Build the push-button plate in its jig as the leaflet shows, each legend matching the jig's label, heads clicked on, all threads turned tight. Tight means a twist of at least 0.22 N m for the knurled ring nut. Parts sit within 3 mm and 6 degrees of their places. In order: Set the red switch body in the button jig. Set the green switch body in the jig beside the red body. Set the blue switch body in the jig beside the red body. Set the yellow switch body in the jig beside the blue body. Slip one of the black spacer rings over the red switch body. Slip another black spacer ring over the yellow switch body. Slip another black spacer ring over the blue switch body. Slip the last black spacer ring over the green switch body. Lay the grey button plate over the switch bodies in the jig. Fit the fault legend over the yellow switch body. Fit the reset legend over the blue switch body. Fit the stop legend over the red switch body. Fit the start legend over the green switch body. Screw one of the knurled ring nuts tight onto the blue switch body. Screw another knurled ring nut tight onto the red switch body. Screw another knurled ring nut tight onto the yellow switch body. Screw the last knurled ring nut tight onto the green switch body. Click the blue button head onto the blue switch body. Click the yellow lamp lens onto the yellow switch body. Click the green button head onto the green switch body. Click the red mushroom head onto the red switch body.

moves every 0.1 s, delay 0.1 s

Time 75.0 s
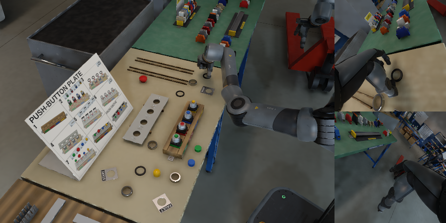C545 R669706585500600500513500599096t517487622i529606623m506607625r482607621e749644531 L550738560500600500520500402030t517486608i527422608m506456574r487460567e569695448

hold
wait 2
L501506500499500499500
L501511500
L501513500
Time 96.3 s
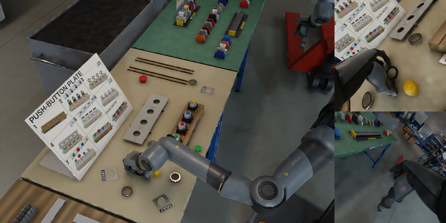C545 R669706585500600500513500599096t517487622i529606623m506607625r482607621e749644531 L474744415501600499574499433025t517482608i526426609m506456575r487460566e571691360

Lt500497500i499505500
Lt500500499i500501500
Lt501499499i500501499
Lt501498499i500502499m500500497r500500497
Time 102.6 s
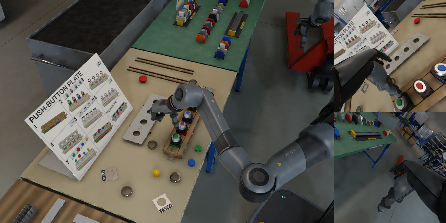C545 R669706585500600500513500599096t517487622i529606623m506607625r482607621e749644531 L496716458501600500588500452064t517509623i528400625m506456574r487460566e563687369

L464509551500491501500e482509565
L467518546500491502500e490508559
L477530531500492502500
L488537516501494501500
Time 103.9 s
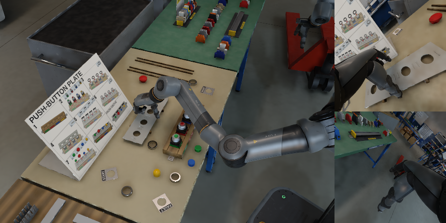C545 R669706585500600500513500599096t517487622i529606623m506607625r482607621e749644532 L477734483500600500595500470065t517509623i529399625m506456575r487460567e556697404

L503513497
L502515498501499499500
L501512499
L500509500500500500500
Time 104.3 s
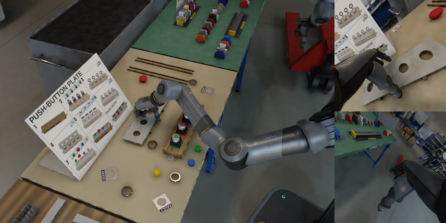C545 R669706585500600500513500599096t517487622i529606623m506607625r482607621e749644532 L478739482500600501596500471065t517509623i529399625m506456575r487460567e556699403

L500507500
hold
hold
hold
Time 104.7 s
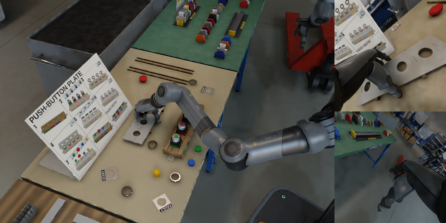C545 R669706585500600500513500599096t517487622i529606623m506607625r482607621e749644531 L478741482500600500596500471065t517509623i529399625m506456575r487460567e557700403

Lt500494500i500506500
hold
Lt500494500
Lt500494501i500505501
Lt500481503i498519502m500500498r500500498
Lt501467501i497533500m500500497r500500497
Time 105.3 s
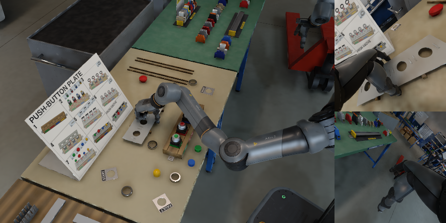C545 R669706585500600500513500599096t517487622i529606623m506607625r482607621e749644531 L478741482500600500596500471058t517504623i528403625m506456575r487460567e557700403

Lt502462499i497537498
Lt503462498i497537497m500500497r500500497
Li497537497m500500497r500500497
Lt506463498m500500497
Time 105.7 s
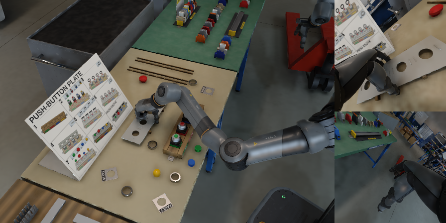C545 R669706585500600500513500599096t517487622i529606623m506607625r482607621e749644531 L478741482500600500596500471054t514502624i528406625m506456572r487460564e557700403

Lm500500497r500500497
hold
L500499500t507463499m500500497r500500497
L500497500
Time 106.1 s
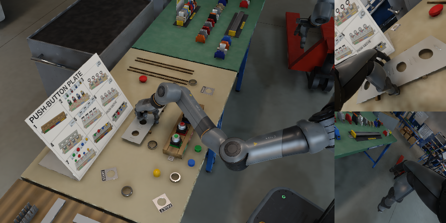C545 R669706585500600500513500599096t517487622i529606623m506607625r482607621e749644531 L478741482500600500596500471054t514501624i528406625m506456568r487459560e557700403

L500495500m500500497r500499498
L500492500
L500490500
L501483500m500499499r500499499
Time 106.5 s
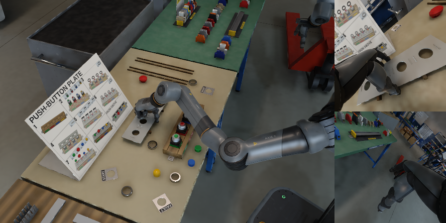C545 R669706585500600500513500599096t517487622i529606623m506607625r482607621e749644531 L478739482500600500596500471055t515502624i528406625m506456565r487459558e557699403

L501474500
L510466496
L527461489e498488475
L543467482
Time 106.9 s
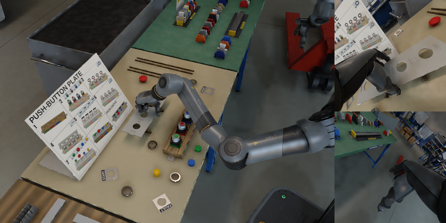C545 R669707586500600500513500599096t517487622i529606623m506607625r482607621e749644531 L481727481500600501596500471055t515502624i528406625m506455564r486458557e556696401

L555481477
L561494475
L562500476
L553503480
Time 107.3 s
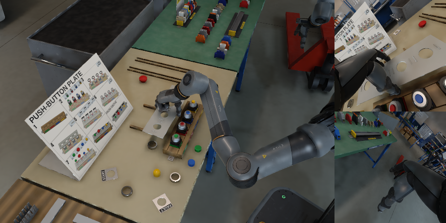C545 R669706585500600500513500599096t517487622i529606623m506607625r482607621e749644531 L501720473499600501596501471055t516502624i528406625m506455564r486458557e559695384

L537506486
L521507491
L508506497t507462499r500499500
L502503499
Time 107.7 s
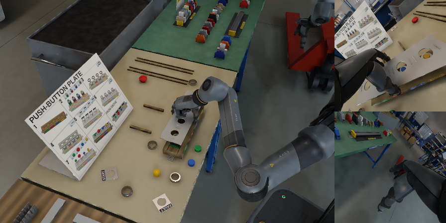C545 R669706585500600500513500599096t517487622i529606623m506607625r482607621e749644532 L518722466499600501596501471055t516502624i528407625m506455564r486458557e563696373

L500501500500500499500
Le499496499
hold
hold
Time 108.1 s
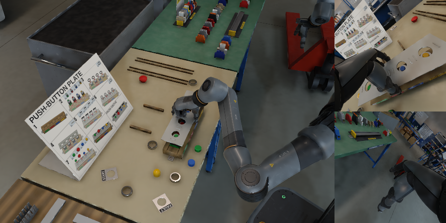C545 R669706585500600500513500599096t517487622i529606623m506607625r482607621e749644531 L518723467500600500596500471055t518502624i528407625m506455564r486457557e563695373

hold
L501500499
L501501497
L501501497t504462498
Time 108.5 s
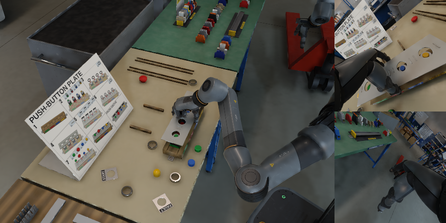C545 R669706585500600500513500599096t517487622i529606623m506607625r482607621e749644531 L518723466500600500596500471055t518502624i528407625m506455564r486457557e563695372

L501501498
L500502500
L500503500
L500504500
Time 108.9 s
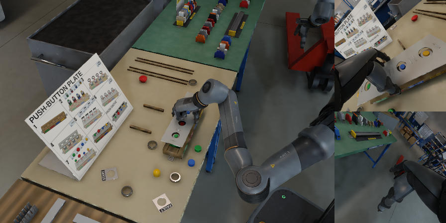C545 R669706585500600500513500599096t517487622i529606623m506607625r482607621e749644531 L518724466500600500596500471055t517502624i528406625m506455564r486457557e564695371

L501504500
L501504500
L500504500
L500505500
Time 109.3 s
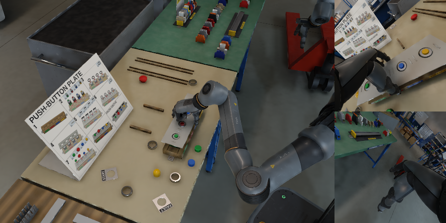C545 R669706585500600500513500599096t517487622i529606623m506607625r482607621e749644531 L519726466500600501596500471055t517502624i528406625m506455564r486457557e564696371

L500506500
L500506499
L500505499
L500504500
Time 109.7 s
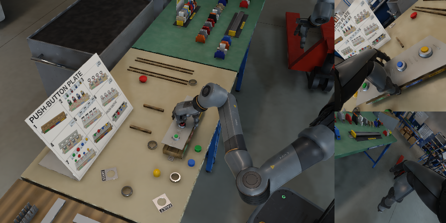C545 R669706585500600500513500599096t517487622i529606623m506607625r482607621e749644531 L518729466500600500596500471055t517502624i528406625m506455564r486457557e565697371

L500503500
L500502500
L500501500
hold
hold
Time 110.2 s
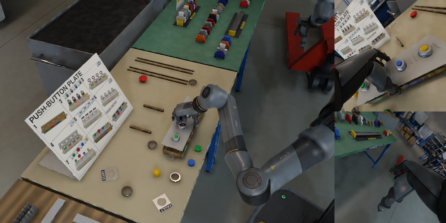C545 R669706585500600500513500599096t517487622i529606623m506607625r482607621e749644531 L518730466500600500596500471055t517502624i528407625m506455564r486457557e565697371

L500501500t503473501i498526500
Lt500492501i499507501
L500500500t500501500i500499500
Lt500501500i500499500
L500500500t500501500i500499500
L500499500t500501501i500499501
Lt501505499i501495500m500501502r500501502
Lt501507499i501493499m500501505r500502505
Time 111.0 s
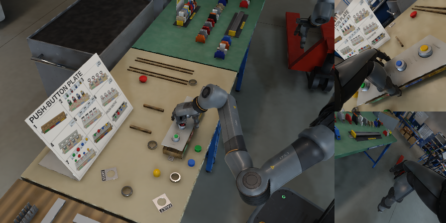C545 R669706585500600500513500599096t517487622i529606623m506607625r482607621e749644531 L518730466500600500596500471062t516506624i528402625m506455564r486457557e565697371

L500497500m500500506r500503507
L500493500t500502499i500498499m500500506r500502507
L500481500499500500500m500500506
L500471499t500499500m500501505r500500503
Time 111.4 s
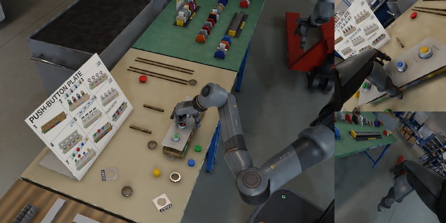C545 R669706585500600500513500599096t517487622i529606623m506607625r482607621e749644531 L519728466500600500596500471069t517511622i529396624m506456571r487460564e565697371

L500478500
hold
hold
hold
hold
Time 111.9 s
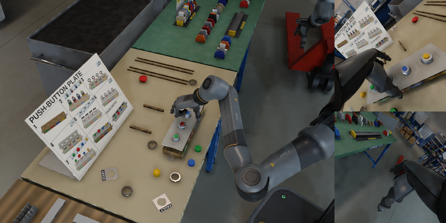C545 R669706585500600500513500599096t517487622i529606623m506607625r482607621e749644531 L518721466500600500596500471068t517511622i529396624m506457575r487460566e563694372

hold
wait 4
L500492496t499492501i499507501
L498485489500499500500t500487501i499512501
L494488473500493500500t500485497i499515498
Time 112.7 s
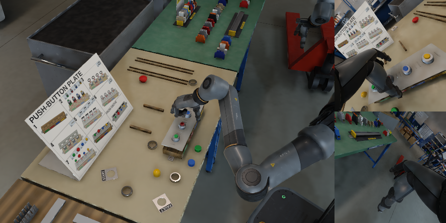C545 R669706586500600500513500599096t517487622i529606623m506607625r482607621e749644531 L518718465500600500596500471062t517507623i528400625m506457575r487460566e563694372

L490496457500487500500t500486490i499513493
L488504445500483499500t500490490i499511489
L487508439500481499500t500496493i500504493
L486510438500480500500t500497495i500503493
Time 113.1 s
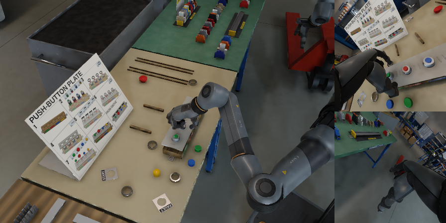C545 R669706585500600500513500599096t517487622i529606623m506607625r482607621e749644531 L514718445501600500600499490036t517490614i527418616m506457575r487460566e569690361

L486510437500480500500t500494499i500505500m500500499r500500499
L486511437499480500500t500498498i500501498m500499500r500500501
L485511436499480500500i500500499
L485511437499480500500m500500501r500500501
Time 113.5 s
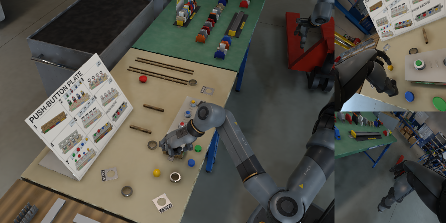C545 R669706585500600500513500599096t517487622i529606623m506607625r482607621e749644531 L508722418501600501598499519031t517486611i527421613m506456574r487460566e581693350

L486511437499479500500e521508488
L486511438500479500500e518506490
L486513439500480499500e516506492
L488519447499482500500
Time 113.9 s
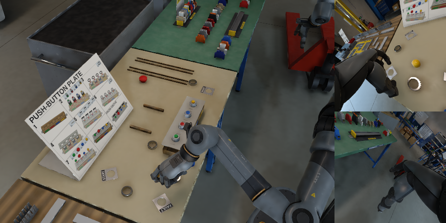C545 R669707585500600500513500599096t517487622i529606623m506607625r482607621e749644531 L503726391501600501588499548032t517487611i527420612m506456575r487460567e591697344

L491525460499485500500
L495524478499490500500
L498519492499494500500
L500511499
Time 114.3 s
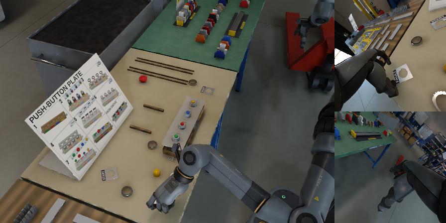C545 R669706585500600500513500599096t517487622i529606623m506607625r482607621e749644531 L500735377501600501577499564032t517487611i527420612m506456575r487460567e595700343

L500505501
hold
hold
hold
L501505500501500500500
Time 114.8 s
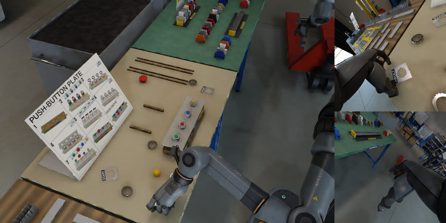C545 R669706585500600500513500599096t517487622i529606623m506607625r482607621e749644531 L499737377501600500576499565032t517487611i527420612m506456575r487460567e595701344

L502510501
L502513500
L501511500
L500509500e501499499
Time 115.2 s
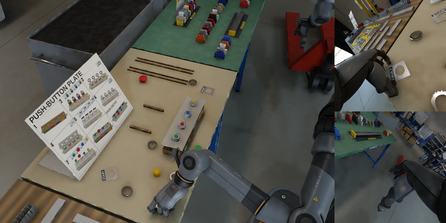C545 R669706585500600500513500599096t517487622i529606623m506607625r482607621e749644531 L500742377501600501576499565032t517487611i527420612m506456575r487460567e596703344

L500507500
L500505500
hold
Lt500501500
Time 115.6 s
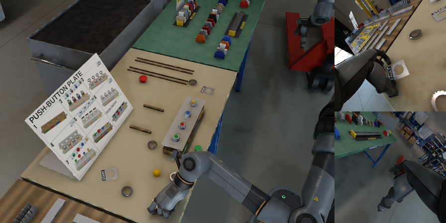C545 R669706585500600500513500599096t517487622i529606623m506607625r482607621e749644532 L500743377500600501576500565032t517487610i527421611m506456575r487460567e596702343

hold
Lt500498497i500502498
Lt500496497i500505498
Lt500495498
Lt500496499i500505499
Lt500498500i500501500
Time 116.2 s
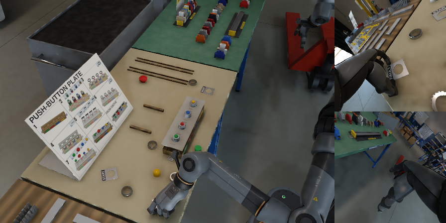C545 R669706585500600500513500599096t517487622i529606623m506607625r482607621e749644531 L500744377500600501576499565028t517484608i527423609m506456575r487460567e596703343

L501502500t500496499i500504499m500500498r500500498
Lt500493499i499507498m500500497r500500497
Lt500492499i499508498
Lm500500497r500500497
Lm500500497r500500497
Lt501492498m500500497r500500497
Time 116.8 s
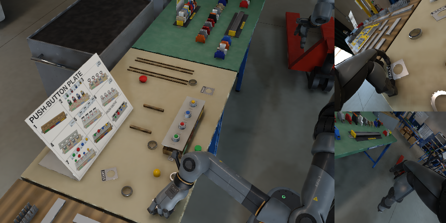C545 R669706585500600500513500599096t517487622i529606623m506607625r482607621e749644531 L500744377500600501576499565028t517484608i527423609m506456572r487460564e596703344

Lm500500497r500500497
hold
Lm500500497r500500497
L500500499
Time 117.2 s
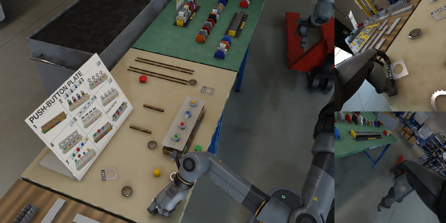C545 R669706585500600500513500599096t517487622i529606623m506607625r482607621e749644531 L500744377500600501576499565028t517484608i527423609m506456568r487460560e596703344

L500497499m500500497r500499498
L500493500
L500489500
L500484500m500499498r500499499
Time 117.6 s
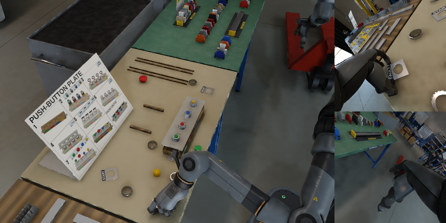C545 R669706585500600500513500599096t517487622i529606623m506607625r482607621e749644531 L500742377501600501576499565028t517483608i527423609m506456565r487459558e596702343

L501478501500502500500
L502469508500511500500
L504462518500522500500
L507467535500530500500e500489495
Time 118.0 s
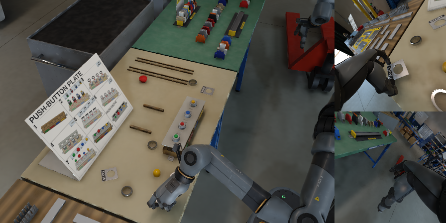C545 R669706585500600500513500599096t517487622i529606623m506607625r482607621e749644531 L500735377501600501578499562028t517483608i527423609m506455563r487458557e595700343

L510476551500533501500e495491499
L511486559500534501500e491492502
L512491561500535500500e488492504
L512494561500535500500e485492506
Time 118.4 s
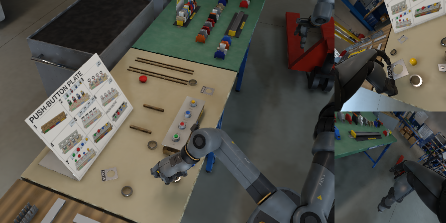C545 R669706585500600500513500599096t517487622i529606623m506607625r482607621e749644531 L503723394500600501597499523028t517483608i527423609m506455563r487458557e594696342

L512494561501535500500e482492509
L512493562501535500500e478490512
L512493562501535500500e475486514
L512494561501534500500e473483517
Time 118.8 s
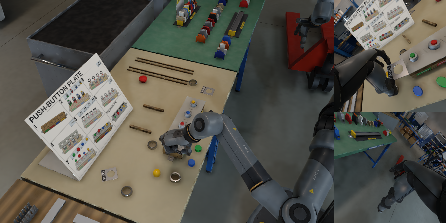C545 R669706585500600500513500599096t517487622i529606623m506607625r482607621e749644531 L508720421501600499596499471028t517483608i527423609m506455563r487458557e586692346

L511494561501534500500
L511493561501535500500
L511493561501535500500
L511493562501535500500
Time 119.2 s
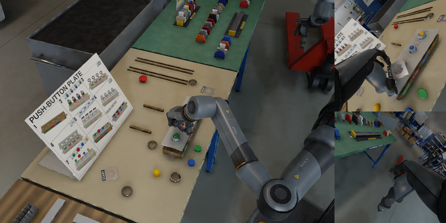C545 R669706585500600500513500599096t517487622i529606623m506607625r482607621e749644531 L514717450501600499564499423028t517483608i527423609m506455563r487458557e573684355

L511493563502535500500
L511494563501534500500t502493499r500499499
L512497561501534500500
L511506552501531501500
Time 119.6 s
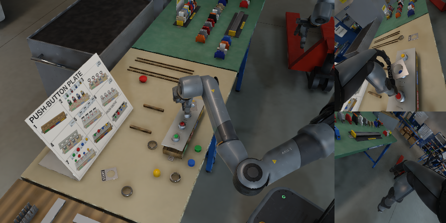C545 R669706585500600500513500599096t517487622i529606623m506607625r482607621e749644532 L518714473500600499524499403028t517483608i527423609m506455563r487458557e560688376

L509516540501527501500
L505519523500517501500
L501516508500507500500
L500510500501502500500
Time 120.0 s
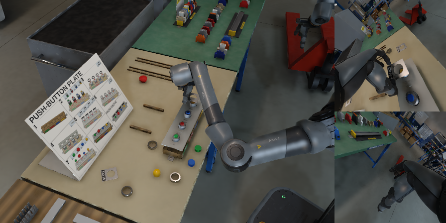C545 R669707586500600500513500599096t517487622i529606623m506607625r482607621e749644531 L522720494500600499479499402028t518484608i527423609m506455563r486457556e555692396

L500505498
hold
hold
hold
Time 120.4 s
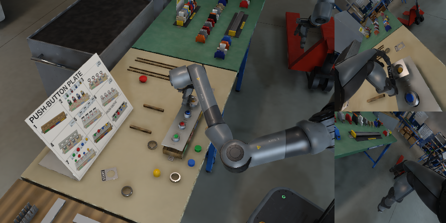C545 R669706585500600500513500599096t517487622i529606623m506607625r482607621e749644531 L522722494500600500478500403028t518484608i527423609m506455563r486457556e555694396

hold
hold
L500501500
L500503501
L501505501499500500500
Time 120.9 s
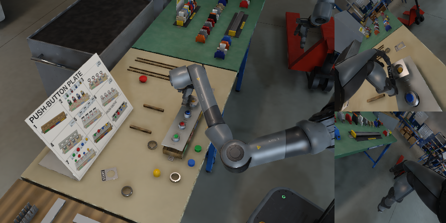C545 R669706585500600500513500599096t517487622i529606623m506607625r482607621e749644532 L522722494500600500478500403028t518484608i527423609m506455563r486457556e555694396

L501506501
L501505500
L500505500
L500505500
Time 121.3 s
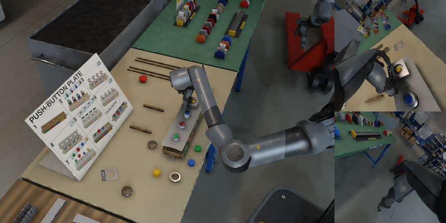C545 R669706585500600500513500599096t517487622i529606623m506607625r482607621e749644531 L522725494500600499478499403028t518484608i527423609m506455563r486457556e556694396

L500505500
L500505500
L500506500
L500506500
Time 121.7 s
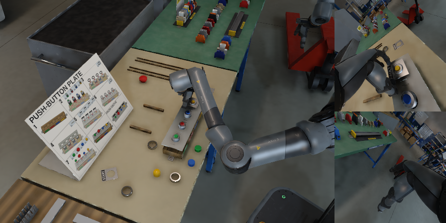C545 R669706585500600500513500599096t517487622i529606623m506607625r482607621e749644531 L522727494500600499478499403028t518484608i527423609m506455563r486457556e556695396

L500505500
L500504500
L500503500
hold
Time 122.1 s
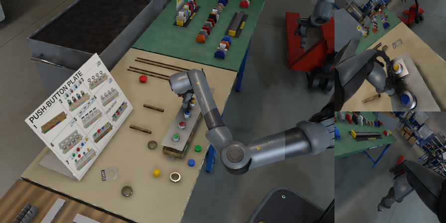C545 R669706585500600500513500599096t517487622i529606623m506607625r482607621e749644531 L522729494500600499478499403029t518484608i527423609m506455563r486457556e556696396

hold
Lt500494499i499505499
L500500500t500498500i500502500
L500499500t500501500i500499500
L500497500t500502500i500498500
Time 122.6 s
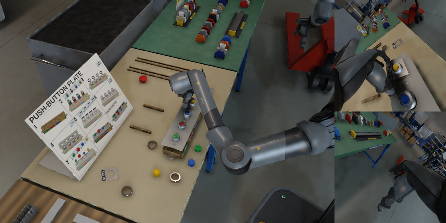C545 R669706585500600500513500599096t517487622i529606623m506607625r482607621e749644531 L522729494500600499478499403029t518484608i527423609m506455563r486457556e556696396

L500496500t500503501i500497502
L500493500t500505504i500496505m500500502r500501502
L500487500500499500500t500505506i500494507m500501506r500501505
L501480501500496500500m500502507r500501505
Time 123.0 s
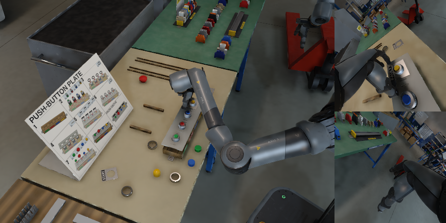C545 R669706585500600500513500599096t517487622i529606623m506607625r482607621e749644531 L522727494500600499478499402035t517488611i527419613m506455564r486458557e556696396

L507477509500485500500t500503504i500498503m500501507r500501505
L514480518500472500500t500501502m500500506r500501505
L522494528500463500500r500501505
L527509535500460500500
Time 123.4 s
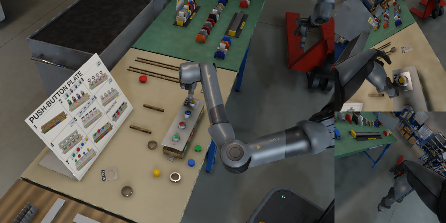C545 R669706585500600500513500599096t517487622i529606623m506607625r482607621e749644532 L526719500500600499507499400039t517492616i527416617m506457573r487459564e555693396

L530517538501458500500m500500501
L529520539501458500500r500500501
L529521538501457501500
L528521537500458501500
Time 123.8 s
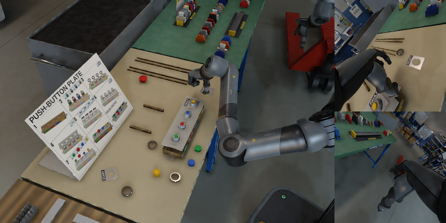C545 R669706585500600500513500599096t517487622i529606623m506607625r482607621e749644532 L538726516501600499564499423039t517491616i527416617m506456574r487459566e557700407

L526520533500462501500
L521519528500468501500
L514516519500477501500
L508512510500486500500
